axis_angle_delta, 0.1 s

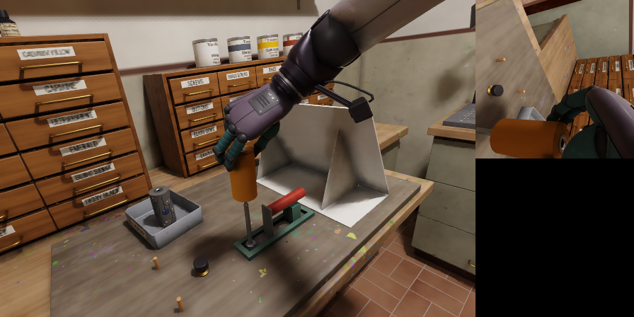R 491 58 1101, 59 -3 -81, 5 100 0, 43, tips 15 17 124, 24 75 126, 6 74 126, -10 42 56, -22 42 51. Base. Camera 164 295 1266, 76 -53 -38, -61 -79 -11

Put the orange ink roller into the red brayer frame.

position: -0.1 0.0 -1.7; gripper: 2.8; thumb: 0.2 2.2 -0.4; index: -0.1 -1.2 -0.2; middle: 0.0 -1.1 -0.3; ring: 0.0 0.0 0.0; little: 0.0 0.0 0.0
